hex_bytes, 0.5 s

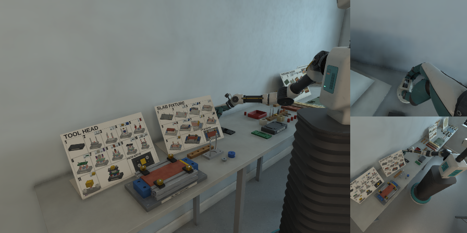R 263 600 1549, -48 80 -36, -60 0 80, 28, tips 15 26 124, 23 69 125, 6 69 125, -10 41 56, -22 42 51. Base. Camera 664, -1 35 94, 100 4 0

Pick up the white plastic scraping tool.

8E767168393057D5EFDCF8008008008008008008008008007FC8107F37FB80A7F2800800800
